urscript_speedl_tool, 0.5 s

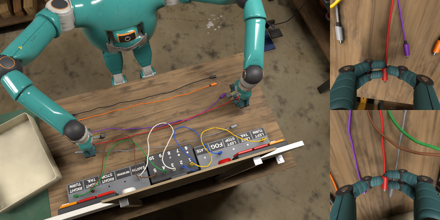R -304 1084 241, -1 100 0, 22 0 -98, 5, tips 0 -12 128, 12 10 130, -12 11 130. L 341 1075 456, 0 100 -1, -42 1 91, 4, tips 0 11 129, 12 -8 130, -12 -11 131. Base. Camera 1110, 1 94 35, 100 -1 0

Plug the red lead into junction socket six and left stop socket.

speedl(in_tool([0.008, -0.190, -0.038, -0.04, 0.27, 0.02]), a=5) # right
rq_move(255) # right
set_thumb([0.000, 0.012, -0.009]) # right
set_index([0.000, -0.011, -0.007]) # right
set_middle([0.000, -0.008, -0.005]) # right
speedl(in_tool([-0.010, 0.140, -0.036, 0.09, 0.13, -0.08]), a=5) # left
rq_move(255) # left
set_thumb([0.000, 0.000, 0.000]) # left
set_index([0.000, 0.003, -0.001]) # left
set_middle([0.000, 0.000, 0.000]) # left
set_base([0.000, 0.000, 0.000])
